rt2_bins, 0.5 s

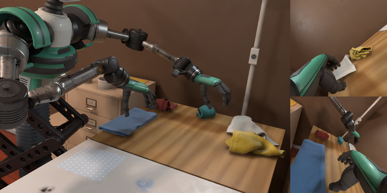R 438 -44 270, 13 12 -98, 66 73 18, 76, tips 15 1 125, 21 91 126, 4 93 126, -12 92 121, -28 93 108. L 713 135 269, 43 -16 -89, -83 32 -46, 50, tips 15 -14 124, 21 -79 125, 4 -79 125, -13 -79 121, -27 -82 109. Base. Camera 694 -1023 670, -22 92 -33, 97 25 7

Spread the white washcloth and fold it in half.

0 139 102 145 142 121 87 89 128 133 128 128 123 128 128 122 128 128 124 128 128 123 129 128 128 128 128 128 128 122 128 128 128 128 128 128 128 128 128 128 128 128 128 128 128 128 128 128
